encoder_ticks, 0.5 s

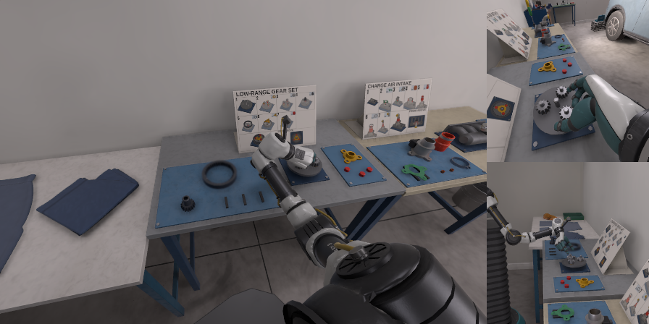R joints 22 27 78 -29 -101 140, 438 -582 96, 40 -51 -76, -79 -62 0, 54, tips 15 2 125, 18 93 127, 5 50 101, -10 40 66, -21 39 59. Torso joints 401. Base. Head -33 43. Camera 66 -50 640, 61 -39 -69, -54 -84 0
2294,2350,2938,1721,899,3639,54,15,2,125,18,93,127,5,50,101,-10,40,66,-21,39,59,401,0,0,2048,1673,2538

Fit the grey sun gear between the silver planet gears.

2294,2350,2937,1721,899,3639,96,15,-13,123,24,106,124,6,106,125,-10,40,66,-21,39,60,401,0,0,2048,1674,2538
